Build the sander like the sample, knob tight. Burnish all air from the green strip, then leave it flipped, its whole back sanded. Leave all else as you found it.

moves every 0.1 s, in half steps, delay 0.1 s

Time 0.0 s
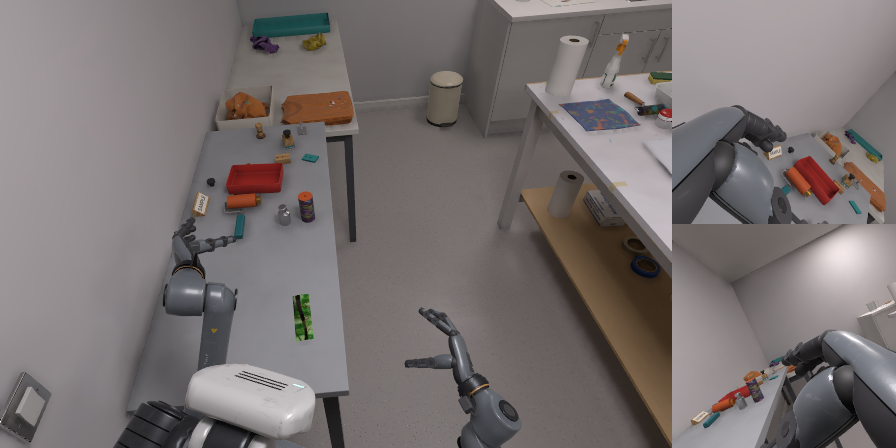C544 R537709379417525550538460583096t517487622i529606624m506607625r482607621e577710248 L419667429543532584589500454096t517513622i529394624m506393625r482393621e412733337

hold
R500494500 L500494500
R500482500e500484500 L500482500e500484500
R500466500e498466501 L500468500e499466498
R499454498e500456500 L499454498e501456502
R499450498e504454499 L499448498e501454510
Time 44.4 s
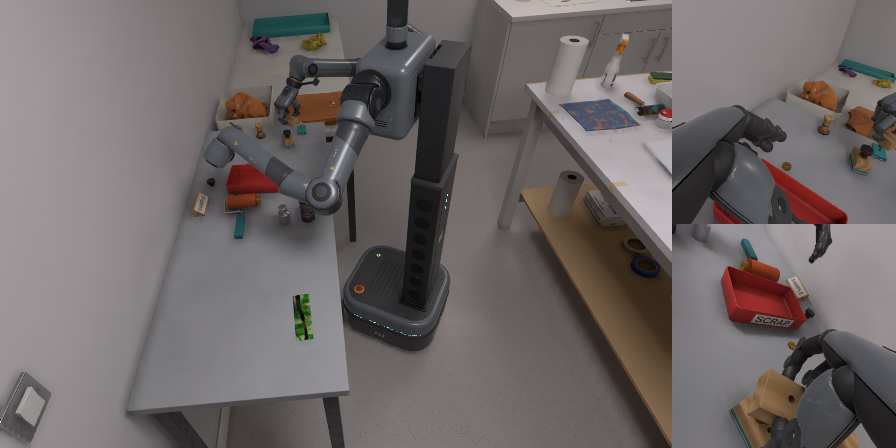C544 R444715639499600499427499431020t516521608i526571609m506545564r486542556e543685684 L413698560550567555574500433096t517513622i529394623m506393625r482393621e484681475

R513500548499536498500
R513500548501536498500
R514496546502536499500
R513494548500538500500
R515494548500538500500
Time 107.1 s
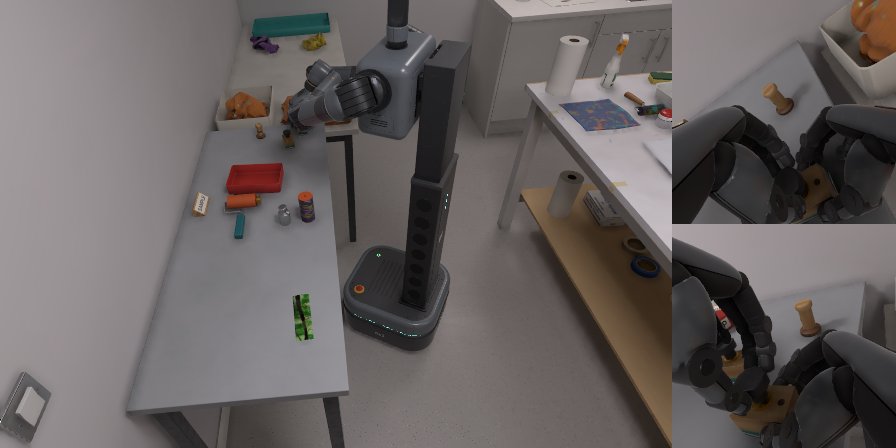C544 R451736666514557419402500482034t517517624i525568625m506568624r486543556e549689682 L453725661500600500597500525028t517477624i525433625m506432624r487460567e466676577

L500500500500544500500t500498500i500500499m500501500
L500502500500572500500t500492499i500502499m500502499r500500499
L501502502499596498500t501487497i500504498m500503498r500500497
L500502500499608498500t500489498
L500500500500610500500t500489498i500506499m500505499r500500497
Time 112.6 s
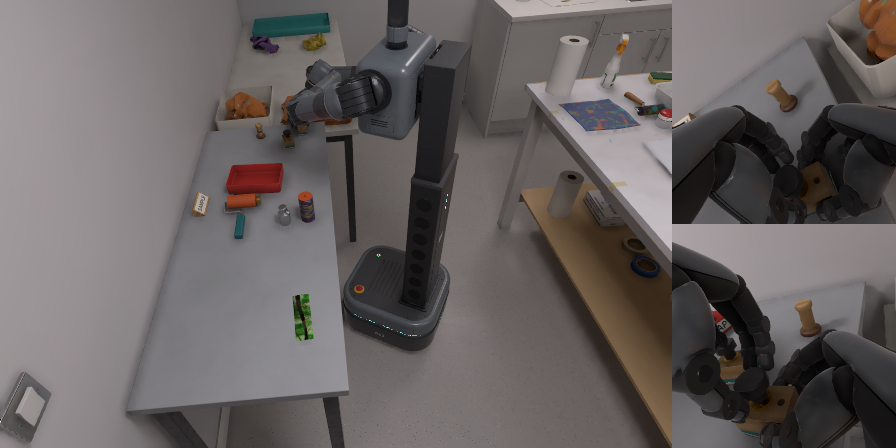C544 R451736666514557419402500482034t517517624i525567625m506568624r486543556e549689682 L453725661500600499595500530035t517479623i526428625m506427624r487460566e465672579

L500500500500510500500t500497500i500505500m500504500e488492493
L500500500500514500500t500497500m500504500
L498502501500526500500t500497500i500499500m500504500
L501502502500544500500t500501500i500499500m500504501
L501500502500572500500t500499500i500502500m500499500
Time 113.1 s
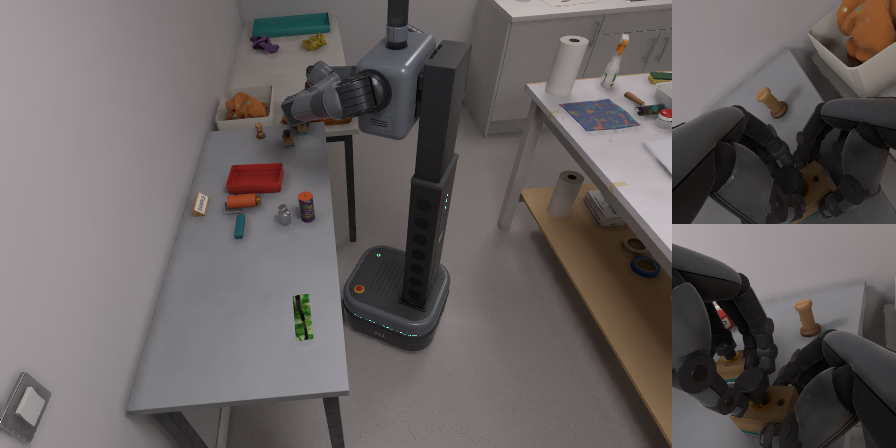C544 R451736666514557419402500482034t517517624i525567625m506568624r486543556e549689682 L453725661500600499599500513028t517476624i526431625m506433624r487460566e461670576

L500502500499596498500t500494499i500505499m500501499r500499499
L500502500501608498500t500492498i500506499m500502498r500500497
L500500500502610499500t500492498m500504499
L500500500500610500500t501491498i500506499m500504499r500500497e455464431
L500500500500610500500t501490498m500505499r500500497
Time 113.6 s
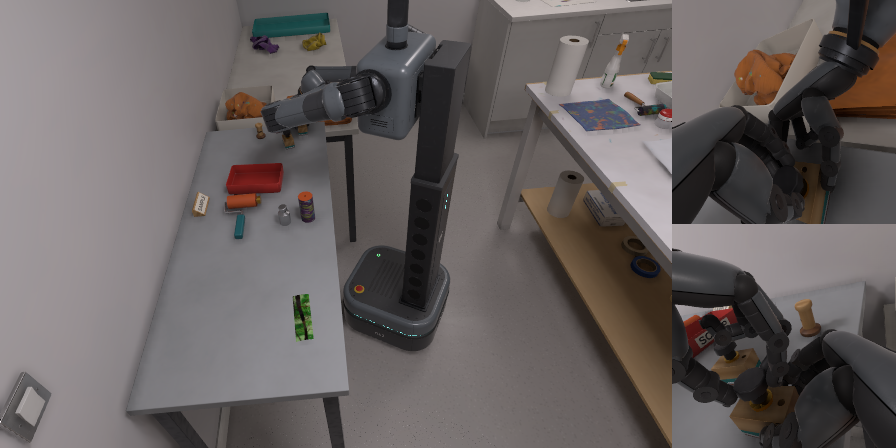C544 R451736666514557419402500482034t517517624i525567625m506568624r486543556e549689682 L453726661499600499571500429026t517474623i525432625m506432624r487460564e447665558

L500500500499606498500t501489497i499507498r500500497e470444464
L502500499499598498500m500505498r500500497
L501500502501586498500r500500497
L501500502501574498500t501490498
L498500501500566500500t501489498r500499498
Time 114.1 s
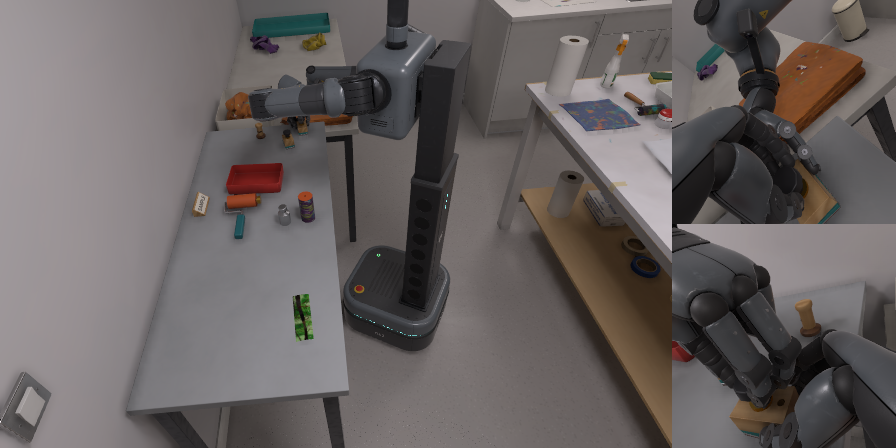C544 R451736666515557419402500482034t517517624i525567625m506567624r486543556e549689682 L453726661499600500482499402025t517474623i525433624m506433624r487460559e440648553

L498500501498564501500
L499500502498570501500e517542525
L500500500499574498500r500499499
L498502499499580498500
L498502501498594501500
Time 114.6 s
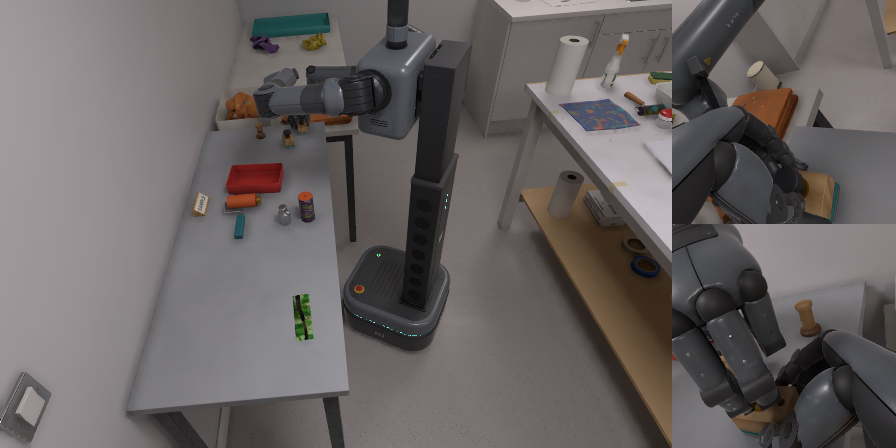C544 R451736666514557419402500482034t517517624i525567625m506567624r486543556e549689682 L453726661499600500431499427025t517475623i525433624m506433624r487458557e443653559

L500502500498588501500
L502502499499552498500
hold
hold
hold
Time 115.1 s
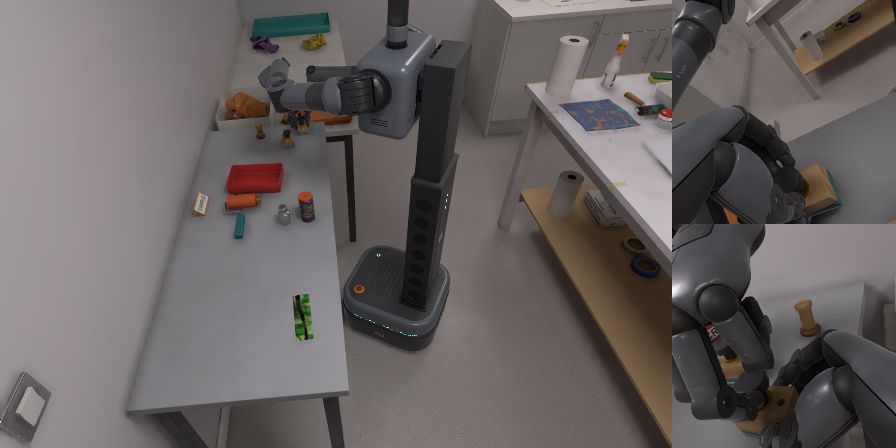C544 R451736666514557419402500482034t517517624i525567625m506567624r486543556e549689682 L453726661500600501405500468025t517475623i525433624m506433624r487458557e452656574

L502502499498498501500t500493498i500503499m500502499r500499500
L502500499498496501500t500499500i500501500m500501500r500499500
L499500498500492500500t500501500i500499500m500499500r500501500
L499502498500486500500t501501500i500498500m500498500r500501500
L500502500500472500500t501501500i500497500m500497500
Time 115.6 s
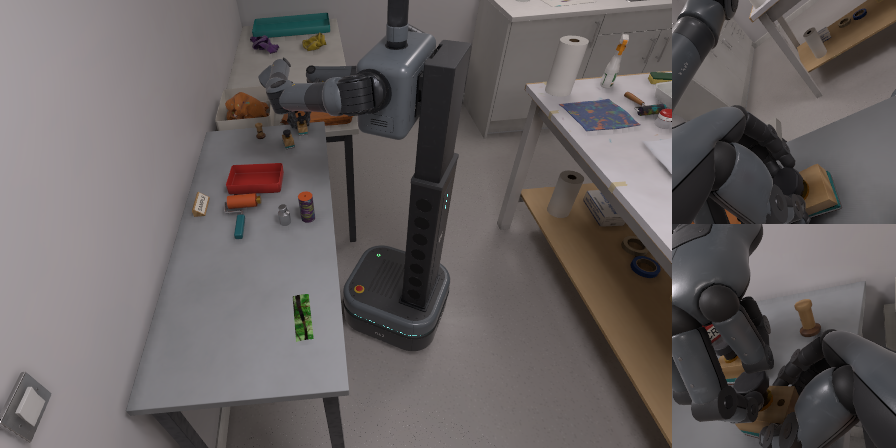C544 R451736666514557419402500482034t517517624i525567625m506567624r486543556e549689682 L454726661499600501407499464028t517477624i525433624m506432624r487458557e451656573

L498500501500454500500t501502500i500497500m500497500e468492455
L496500501500432500500t500505500i501494500m500494500r500501503
L498498501500414500500r500501505e457456439
L502498501501424498500t499503500i500496500m500496500r500500506e469430459
L502500501501446498500r500501506e484424488
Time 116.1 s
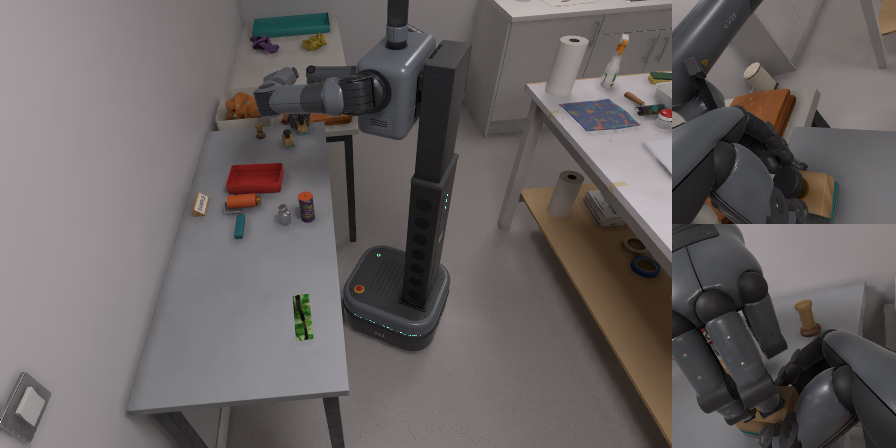C544 R451736666515557419402500482034t517517624i525567625m506567624r486543556e549689682 L453726661499600499441499419039t517482624i526426624m506426624r487459560e443652560

L501502502500458500500i500499500r500500505e496428507
L499500502500462500500e503430512
L498498501502462499500r500500502e510428522
L498500501502462499500
L502502499499460498500
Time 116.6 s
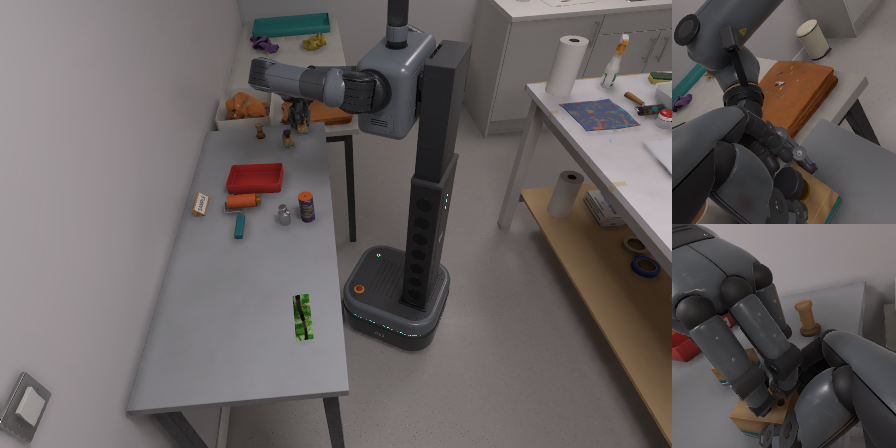C544 R451736666514557419402500482034t517517624i525567625m506567624r486543556e548689682 L453726661498600500476499403041t517482623i526425624m506425624r487460567e442632561

L504502499499454498500e487536474
L498500501500450500500
L496498501502450499500
L497498503502438499500
L497502503500414500500e507558504
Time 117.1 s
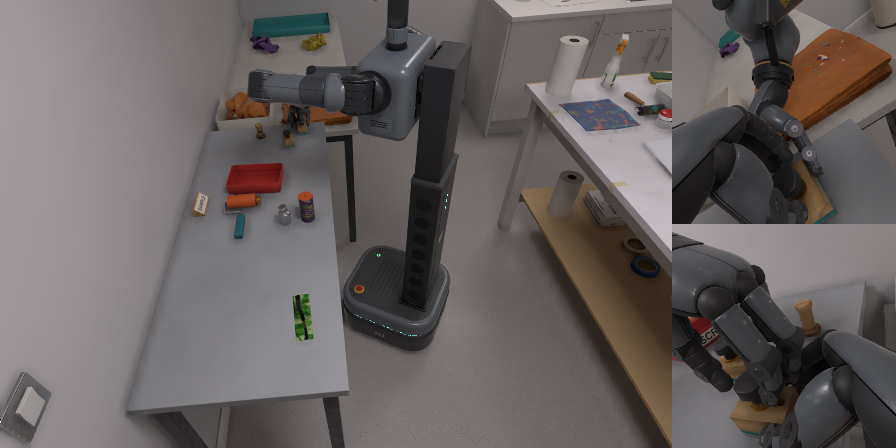C544 R451736666514557419402500482034t517517624i525567625m506567624r486543556e549690682 L454726660500600499520499402041t517482623i526425624m506425624r487460567e440639556

L499500502500396500500e519548532
L499500502500390500500
L501502502500388500500e540540568
L498502501498388501500
L498502501498390501500e560534577
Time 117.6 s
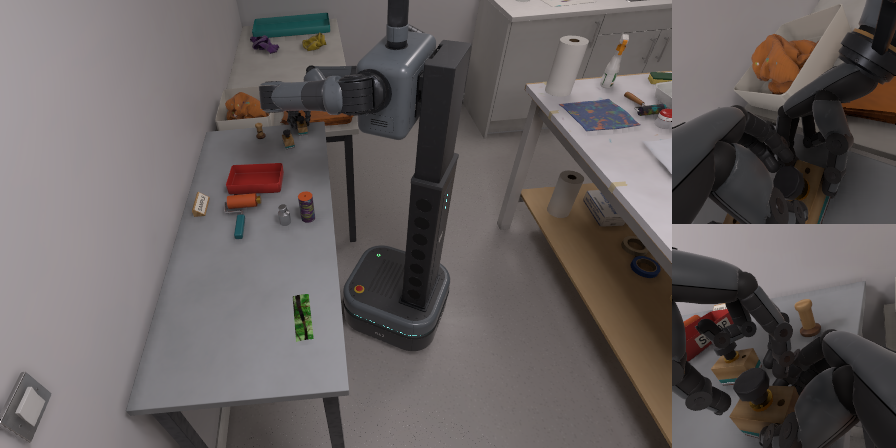C544 R451736666514557419402500482034t517517624i525567625m506567624r486543556e548689682 L453725661501600500596499471041t517482623i526425624m506425624r487460567e448654569

L500502500498390501500
L502500499498410501500
L503502497498454499500
L501502498498486501500
hold
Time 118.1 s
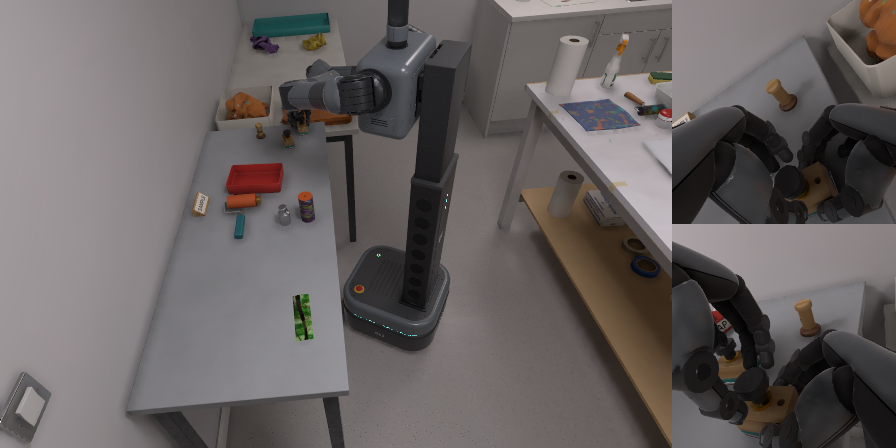C544 R451736666514557419402500482034t517517624i525567625m506567624r486543556e548689682 L453725661501600500595499531041t517482623i526425624m506425624r487460567e459660580

hold
L499500502500504500500t500495500i500504500m500504500
L499500502500506500500
L498500501500506500500t500495500i500504500
L500500500499506498500t500496500i500504500m500504500
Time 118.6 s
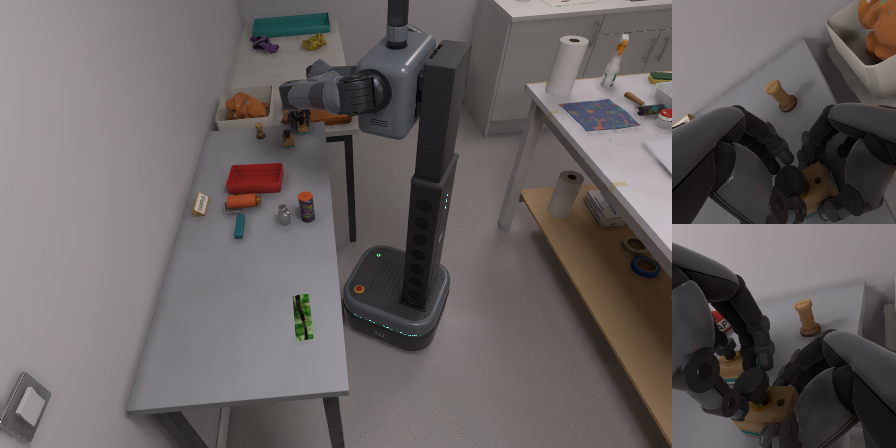C544 R451736666514557419402500482034t517517624i525567625m506567624r486543556e548689682 L453725661500600500596500529033t517478624i526429624m506429624r487460567e459659580

L500500500499510498500t500496500i500504500
L500500500500514500500t500496500i500504500m500504500
L498502501500528500500t500501500i500499500m500504501e479486485
Rt501531492 L498502501500544500500t500501500m500504501
L498500501500572500500t500499500i500501500m500499500
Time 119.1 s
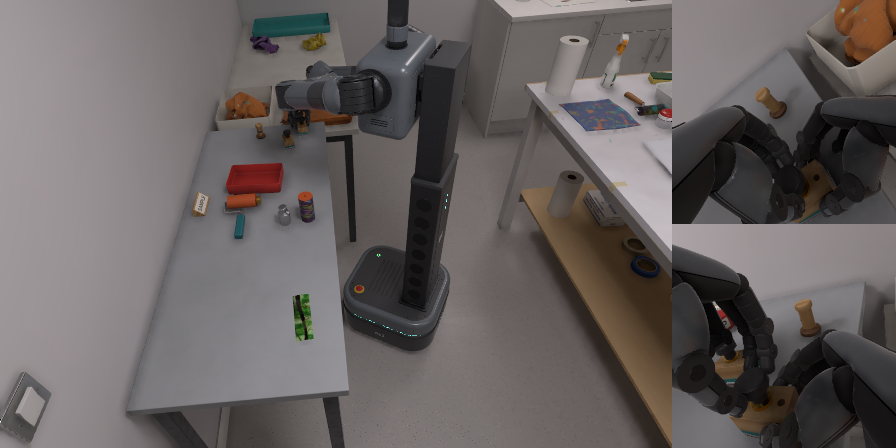C544 R451736666514557419402500482034t517517624i525567625m506567624r486543556e548689682 L453725661500600499600500507028t517477624i526430624m506434625r487460567e455657577

L501500502502596499500t500493499i500503500m500501499r500500499e444466436
L501500502502608499500t501489498i500505499m500503498r500500497
L500500500500610500500t501488497i500506499m500505498e453462430
L500500500500610500500t501488497m500506498r500500497
L500500500499610498500i500506499r500500497e472458449
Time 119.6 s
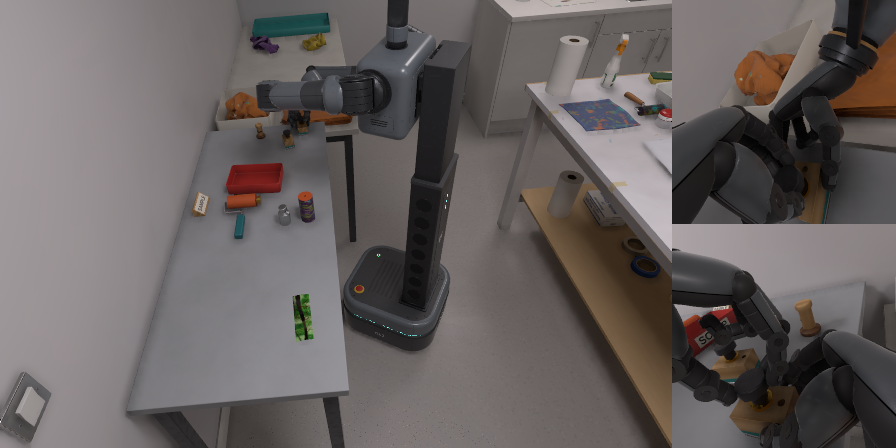C544 R451736666514557419402500482034t517517624i525567625m506567624r486543556e549689682 L453726661499600499570500429025t517474623i525431625m506433624r487460564e444650563

L502502499499608498500r500500497
L504502501499602498500r500500497e497426505
L504502501501580498500r500500497
L502502501501552498500
L501500502499536498500r500499497
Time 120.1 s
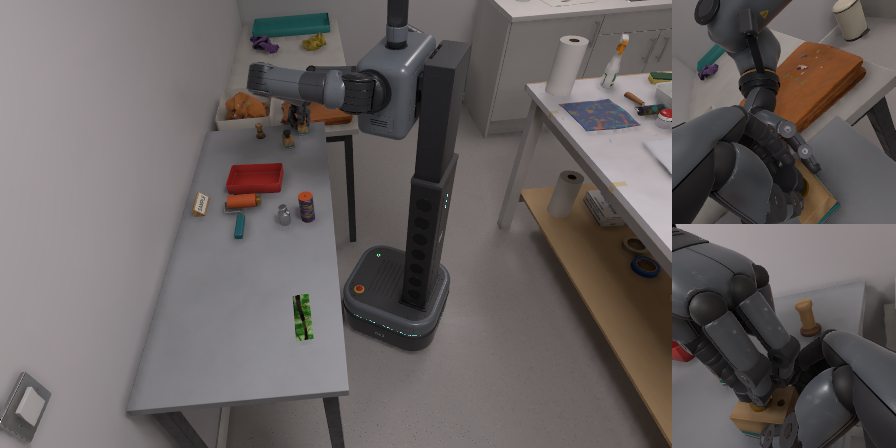C544 R451736666515557419402500482034t516517624i525567625m506567624r486543556e549689682 L453726660499600500492499400025t516473623i525432625m506432624r487460560e441634558

L499500502499532498500e516472529
L501502504500534500500
L502500501498536501500r500499499
L500500500498544501500e487592474
L500502500498562501500e499616482
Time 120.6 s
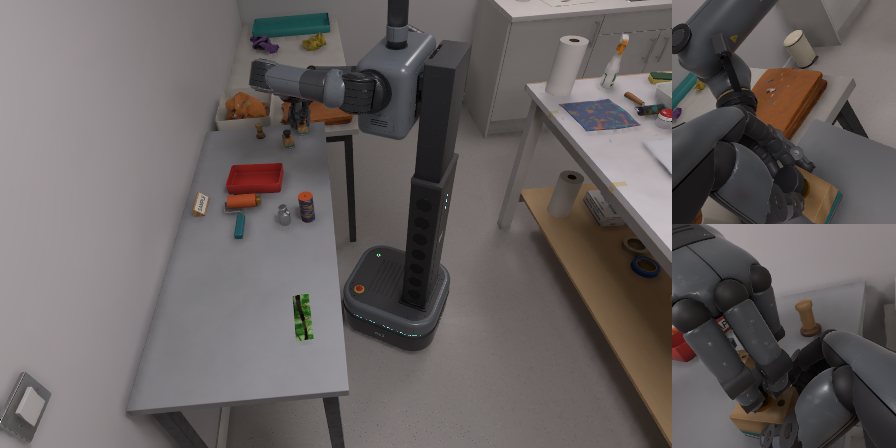C544 R451736666515557419402500482034t516517624i525567625m506567624r486543556e549689682 L453726661498600500455499411025t517474623i525432625m506433624r487458557e441638560

L498502499498574501500r500499500e518606512
L498502499498588499500t501488497
L498502499498600499500
L499502498500576500500
L501502498500534500500
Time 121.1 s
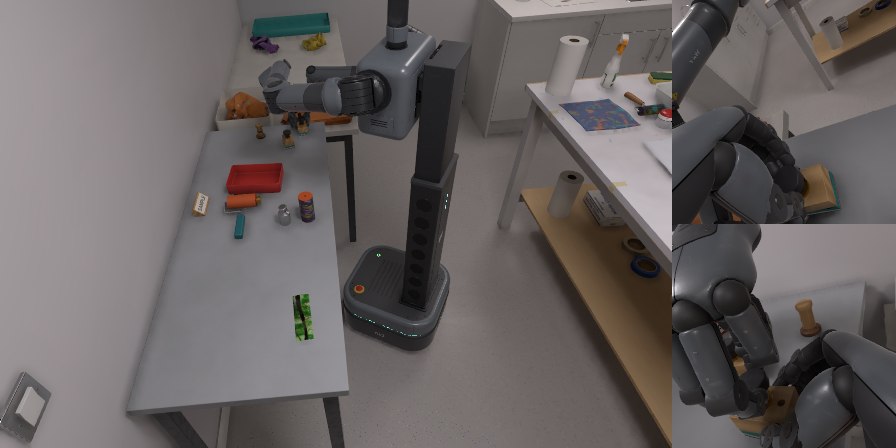C544 R451736666515557419402500482034t516517624i525567625m506567624r486543556e549689682 L453726661500600500408500461025t517474623i525432625m506433624r486457557e449655570

hold
hold
hold
L501500502500500500500
hold
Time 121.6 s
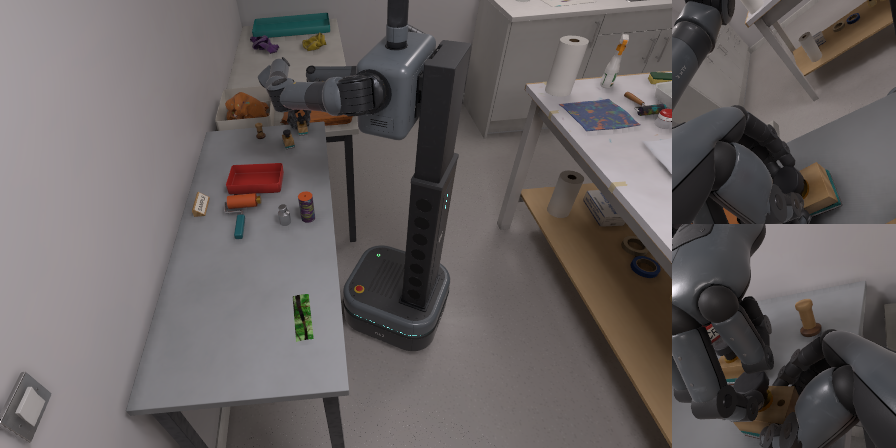C544 R451736666515557419402500482034t516517624i525567625m506567624r486543556e549689682 L453726660500600501405500469025t516474623i525433624m506434624r486457557e452655574

hold
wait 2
L499502498499498502500t501494499i500503499m500502499
L499502498499496502500t500499500i500501500m500501500
L499502498498492501500t500501500i500499500m500499500
L498502499500486500500t500501500i500498500m500498500
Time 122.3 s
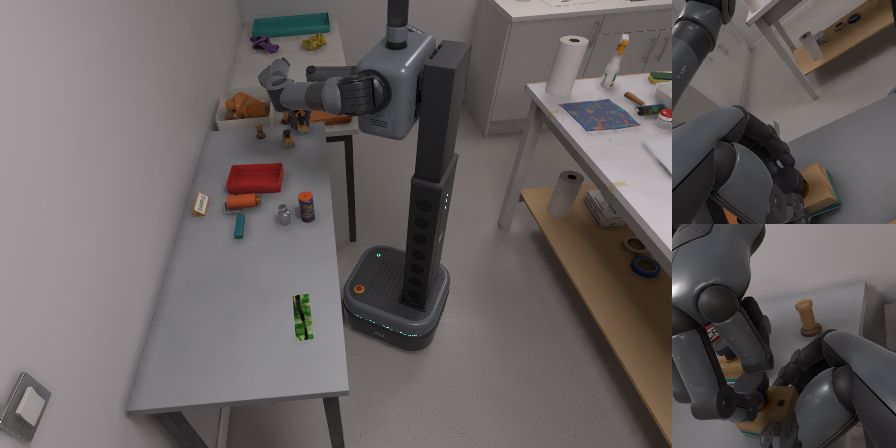C544 R451736666515557419402500482034t516517624i525567625m506567624r486543556e549689682 L453726660500600501405500468026t516476623i525433624m506433624r486457557e452655574

L498502499501470502500t501501500i500497500m500497500
L498502501501454502500t501502500i500496500m500497500
L498502501500432500500t501506500i501494500m500493500r500501504e461484436
L498500501500418500500r500501505
L501498502500426500500t500503500i500496500r500501505e469444454
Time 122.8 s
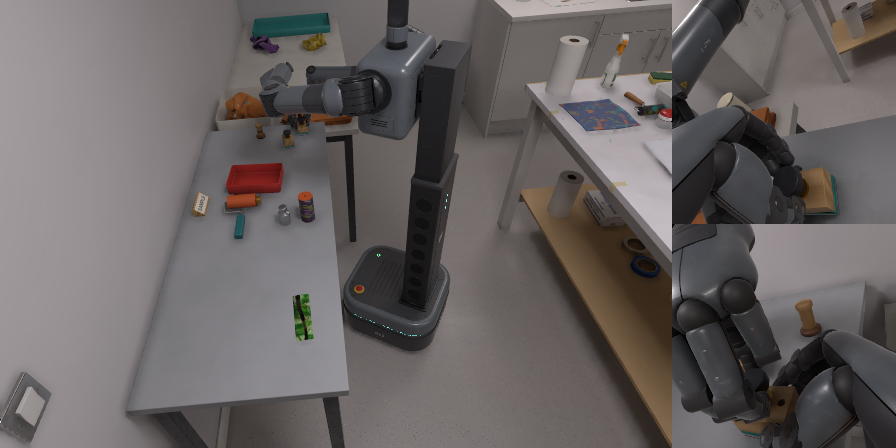C544 R451736666515557419402500482034t516517624i525567625m506567624r486543556e549689682 L453726660499600500422499437034t516479624i526428624m506429624r486457557e445654563

L503500503502440499500r500501505e482420486
L501500504502448499500r500501505e494402510
L499500502500452500500r500501504e509400527
L498500501500456500500e519412534
L499502498501462498500e512450515
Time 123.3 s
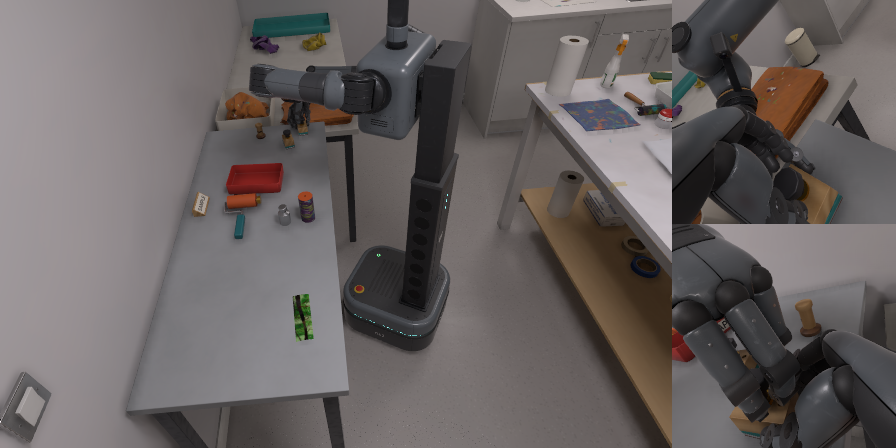C544 R451736666515557419402500482034t516517624i525567625m506567624r486543556e548689682 L453726661498600499473499404041t517482624i526424624m506425624r487459566e443629563

L501502498501466496500
Rt503531492 L498500501499466498500
L496502501500466500500
L497500503500456500500
L499500502500432500500e495562483
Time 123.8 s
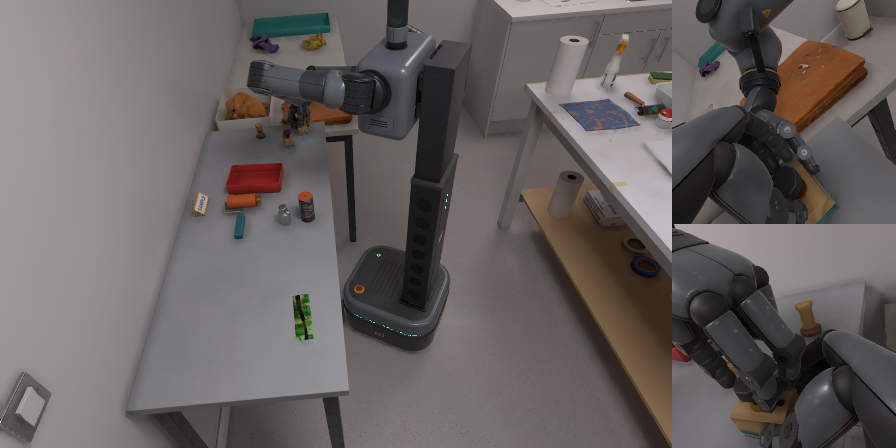C544 R451736666515557419402500482034t517517624i525567625m506567624r486543556e549689682 L453726660499600499501499400041t517482624i526424624m506425624r487460566e441634558

L499500502500412500500e504558499
L499500502502404499500e513544526
L499502502501404502500
L499500502501402502500
L499500502500402500500e538530560
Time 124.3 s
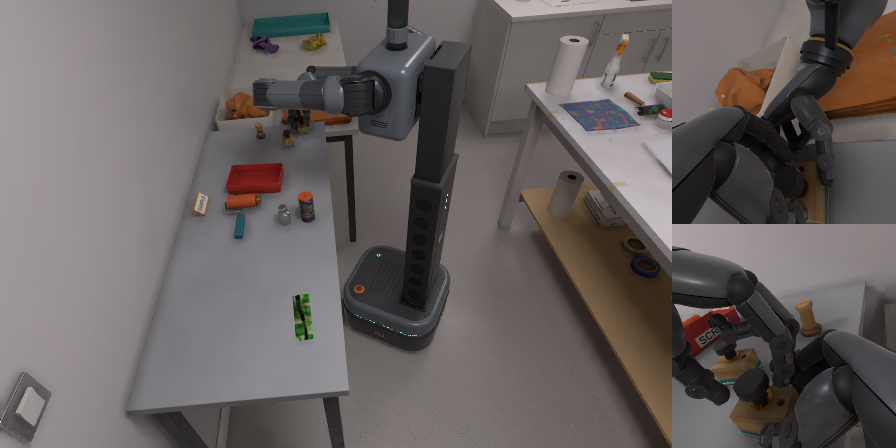C544 R451736666515557419402500482034t517517624i525567625m506567624r486543556e549690682 L453726661500600499571499429041t516482624i526424624m506425624r487460566e443648561

L500502500498404499500
L500502500498404499500
L500504500498404501500e561530567
L502504499498418501500
L502502499498454501500
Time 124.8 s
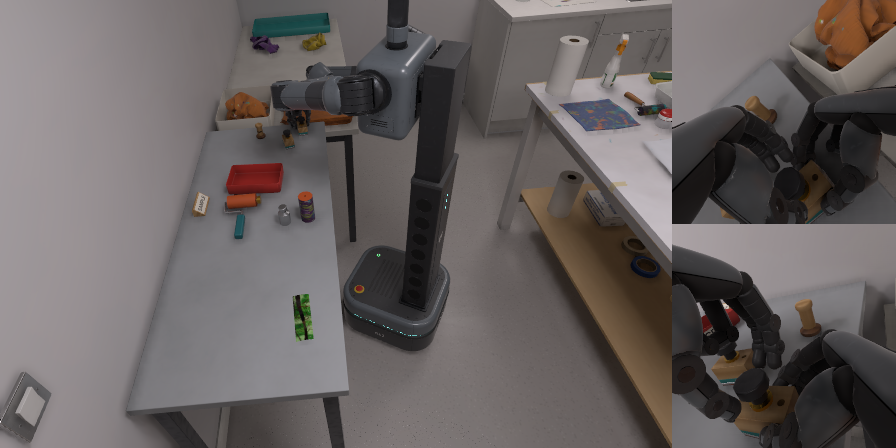C544 R451736666515557419402500482034t517517624i525567625m506567624r486543556e549689682 L453726661501600501599499512041t517482624i526424624m506425624r487460566e455657577

hold
hold
hold
L501500502499502498500t500495500i500504500m500504500
L501500502499504498500
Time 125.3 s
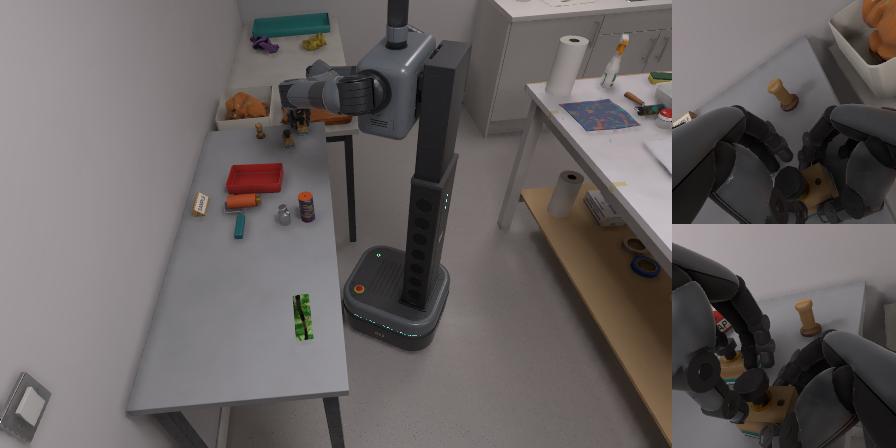C544 R451736666515557419402500482034t517517624i525567625m506567624r486543556e549689682 L453726660500600500595500531041t517482624i526424624m506425624r487460566e459658581

L500500500500506500500t500495500i500504500m500505500
L498502501500508500500t500496500i500504500m500505500
L498502501500510500500t500496500i500504500m500504500
L498500501500514500500t500496500i500504500m500504500
L498500501500526500500t500501500i500504500m500504500
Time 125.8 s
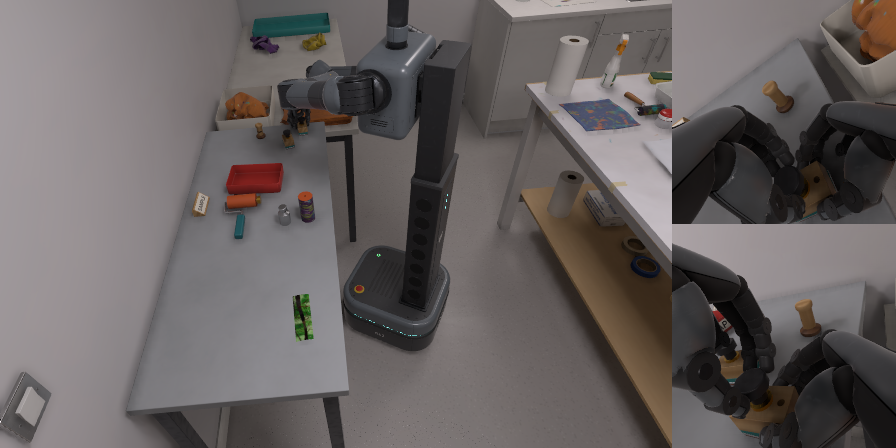C544 R451736666515557419402500482034t517517624i525567625m506567624r486543556e549689682 L453726661501600500597499525029t517476624i526430624m506431624r487460566e458658580

L500500500500544500500i500499500m500505500
L500500500500572500500t500495499i500501500m500501500e456474458
L501500502500596500500t501489498i500503499m500502499r500500498
L501502502500608500500t501489498i500505499m500502498r500500497e447460431
L501502502500610500500t501490498i500505499m500504498
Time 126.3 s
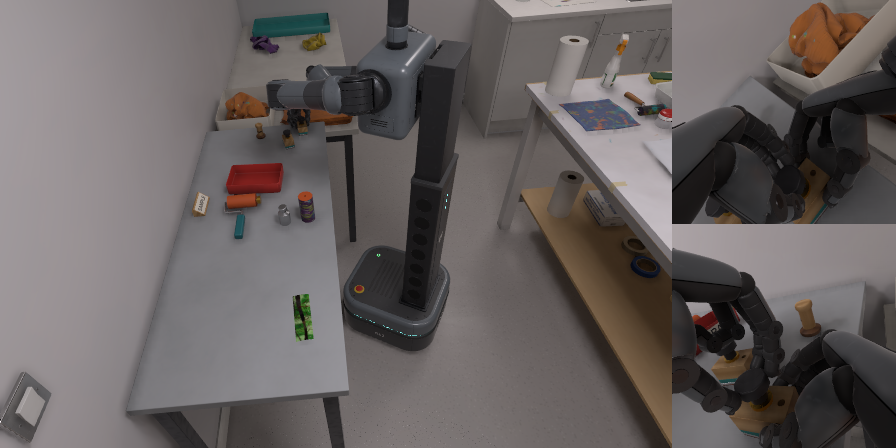C544 R451736666514557419402500482034t517517624i525567625m506567624r486543556e549689682 L453726661500600499593500463025t517474623i525431625m506434625r487460566e446651566

L501500502502610499500t501489498i500506499m500505498r500500497e462462435
L502500501501610498500t501488497r500500497
L504502501499608498500e485444475
L504502501499602498500i499507498m500506498r500500497
L504500501501576498500
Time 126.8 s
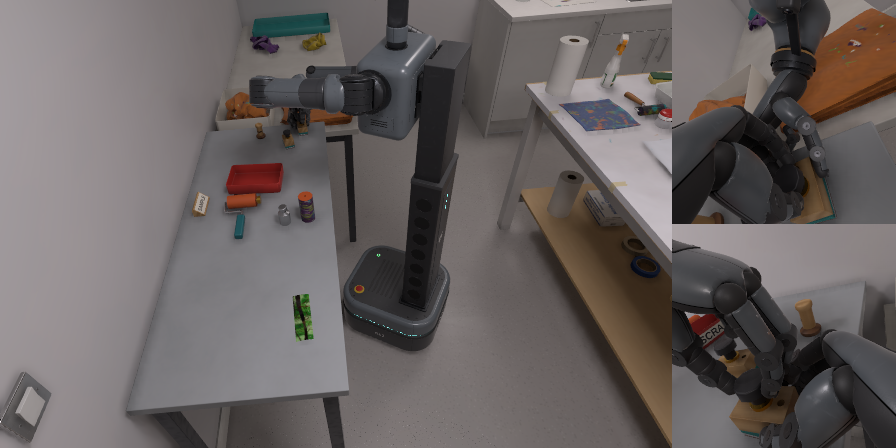C544 R451736666515557419402500482034t517517624i525567625m506567624r486543556e549689682 L453726660499600499527499404025t516473623i525431625m506434624r487460561e440641556

L507502502501548498500e521434542
L514504505501532498500r500499498e543418569
L509504502499528498500e580394601
L502502501498528501500e592414600
L501502502498528501500t504488497i500505499m500505498r500499498
